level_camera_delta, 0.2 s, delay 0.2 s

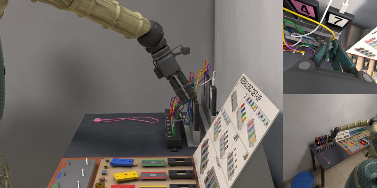R 137 360 1464, 50 87 -2, -3 -1 -100, 10. Base. Camera 521, -1 23 97, 100 3 0

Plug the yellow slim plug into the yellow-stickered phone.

R500502500500500500513
